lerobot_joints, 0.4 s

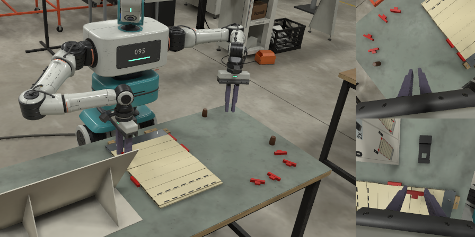R joints 73 50 -78 124 -100 95 -15, 364 -187 71, 1 1 -100, -100 5 -1, 55. L joints 90 83 -82 127 92 -86 15, 373 327 147, 15 -9 -99, -50 -87 0, 16. Torso joints 392. Base. Camera 1495 -824 1006, -68 53 -50, 57 81 8
{"right_j1.pos": 72.8, "right_j2.pos": 50.4, "right_j3.pos": -78.1, "right_j4.pos": 124.5, "right_j5.pos": -100.0, "right_j6.pos": 94.5, "right_j7.pos": -14.9, "right_grip.pos": 43, "left_j1.pos": 89.9, "left_j2.pos": 82.7, "left_j3.pos": -82.5, "left_j4.pos": 127.2, "left_j5.pos": 92.0, "left_j6.pos": -86.3, "left_j7.pos": 14.8, "left_grip.pos": 13, "t1.pos": 392.4, "forward.pos": 0.0, "left.pos": 0.0, "turn_left.pos": 0.0}

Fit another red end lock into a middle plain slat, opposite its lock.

{"right_j1.pos": 67.4, "right_j2.pos": 54.6, "right_j3.pos": -81.2, "right_j4.pos": 124.3, "right_j5.pos": -106.2, "right_j6.pos": 89.3, "right_j7.pos": -20.2, "right_grip.pos": 39, "left_j1.pos": 89.9, "left_j2.pos": 82.6, "left_j3.pos": -82.5, "left_j4.pos": 127.3, "left_j5.pos": 92.0, "left_j6.pos": -86.4, "left_j7.pos": 14.9, "left_grip.pos": 13, "t1.pos": 392.4, "forward.pos": -0.3, "left.pos": 0.0, "turn_left.pos": 0.0}
